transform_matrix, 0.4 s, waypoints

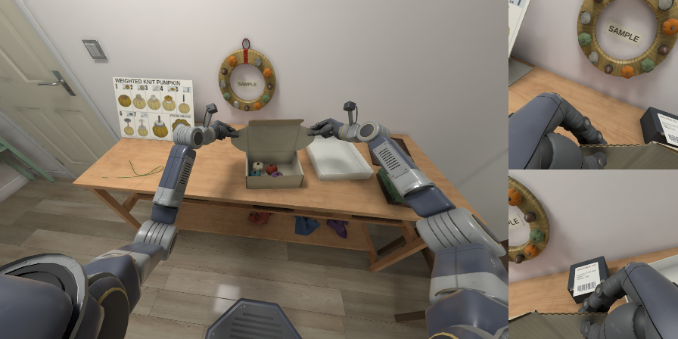R 748 -152 995, 20 79 -58, 97 -25 0, 0, tips 15 39 124, 25 50 125, 6 55 125, -10 41 58, -21 40 53. L 699 163 994, 42 -70 -57, -85 -52 1, 0, tips 15 -37 123, 23 -49 125, 7 -52 125, -10 -41 58, -21 -40 53. Base. Camera 116 10 1399, 69 9 -72, 12 -99 0
right matrix: 0.144 0.969 0.202 0.748 0.562 -0.248 0.789 -0.152 0.814 0.000 -0.580 0.995; gripper: 0.000; thumb: 0.015 0.039 0.124; index: 0.025 0.050 0.125; middle: 0.006 0.055 0.125; ring: -0.010 0.041 0.058; little: -0.021 0.040 0.053
left matrix: 0.302 -0.853 0.425 0.699 -0.487 -0.521 -0.701 0.163 0.819 0.005 -0.573 0.994; gripper: 0.000; thumb: 0.015 -0.037 0.123; index: 0.023 -0.049 0.125; middle: 0.007 -0.052 0.125; ring: -0.010 -0.041 0.058; little: -0.021 -0.040 0.053
base: 0.000 0.000 0.000

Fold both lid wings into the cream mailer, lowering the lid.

right matrix: 0.290 0.865 0.409 0.723 0.499 -0.501 0.707 -0.145 0.817 -0.001 -0.577 0.993; thumb: 0.017 0.055 0.117; index: 0.021 0.042 0.122; middle: 0.005 0.046 0.121; ring: -0.010 0.044 0.055; little: -0.021 0.041 0.051
left matrix: 0.428 -0.671 0.605 0.678 -0.387 -0.741 -0.549 0.149 0.817 0.001 -0.577 0.993; thumb: 0.017 -0.054 0.117; index: 0.021 -0.042 0.122; middle: 0.005 -0.044 0.121; ring: -0.010 -0.043 0.056; little: -0.021 -0.041 0.052
